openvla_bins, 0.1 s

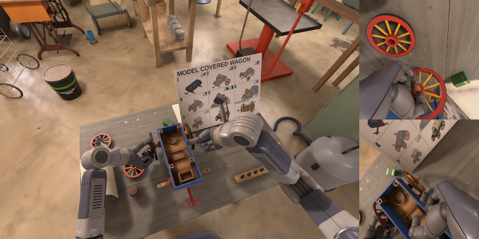R 39 79 627, -82 36 44, 45 -5 89, 20, tips 17 23 106, 17 72 108, 6 43 75, -10 41 66, -21 39 60. L -105 107 722, 75 -46 49, -6 -77 -63, 9, tips 17 -30 106, 18 -63 108, 6 -45 63, -10 -43 56, -22 -42 51. Base. Camera 731, 2 -58 -81

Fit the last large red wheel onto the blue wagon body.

128 128 128 128 128 128 53 128 128 128 128 128 128 128 128 128 128 128 128 128 128 128 130 128 128 128 128 128 0 128 127 128 128 129 128 128 128 128 128 128 128 128 128 128 128 128 128
